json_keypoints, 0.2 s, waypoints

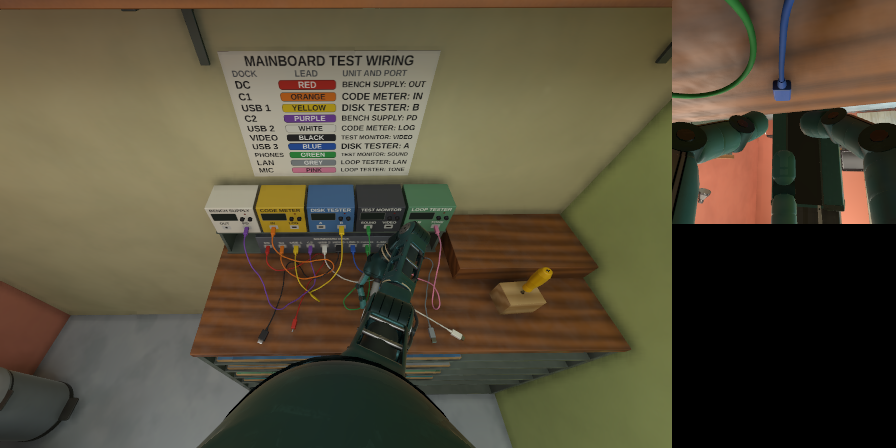R 412 -98 54, -69 24 -68, -61 -70 37, 29, tips 0 -23 152, 20 12 152, -19 11 152. Base. Head 0 50. Camera 107 0 792, 64 0 -77, 0 -100 0
{"arm": {"points": [495.1, -127.3, 135.4, 427.2, -81.1, 44.6, 397.5, -115.5, 62.5], "thumb": [0.0, -22.8, 152.4], "index": [19.9, 11.5, 152.1], "middle": [-19.3, 11.2, 152.0]}, "base": [0.0, 0.0, 0.000], "head": [0.001, 0.873]}

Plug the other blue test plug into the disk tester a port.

{"arm": {"points": [490.4, -124.8, 132.3, 422.0, -79.2, 41.6, 392.7, -113.7, 59.3], "thumb": [0.0, -22.2, 152.4], "index": [20.1, 11.3, 152.1], "middle": [-19.6, 11.0, 152.0]}, "head": [0.000, 0.871]}
